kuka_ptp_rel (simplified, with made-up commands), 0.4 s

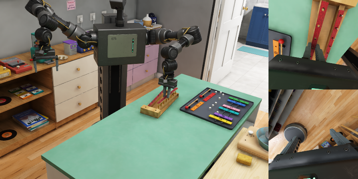R joints -1 128 1 117 -70 33 124, 350 -528 1026, 0 0 -100, 0 -100 0, 110. L joints 109 24 -116 103 -69 13 -63, 524 194 860, 0 0 -100, -76 -65 0, 15. Torso joints 630. Base. Camera 1994 -529 1688, -85 29 -44, 30 95 5

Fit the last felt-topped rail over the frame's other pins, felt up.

R: PTP_REL {A1 -0.10, A2 0.00, A3 0.02, A4 -0.09, A5 0.02, A6 0.00, A7 -0.04}
L: PTP_REL {A1 -0.57, A2 -0.14, A3 -0.13, A4 -0.27, A5 0.23, A6 -0.46, A7 -0.11}
L: GRIP(0.0)
